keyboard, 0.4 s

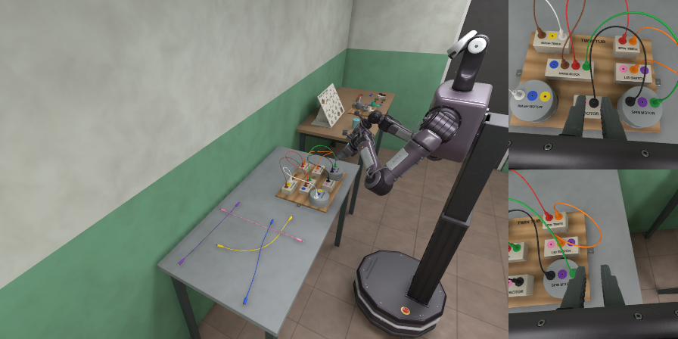R 561 837 1575, -53 79 32, 52 1 85, 19. L 445 856 1375, -53 79 32, 53 1 85, 19. Base. Camera 1095, -2 56 83, 100 4 0

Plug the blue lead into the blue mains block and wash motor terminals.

R> s1 L> a42 r17 s54
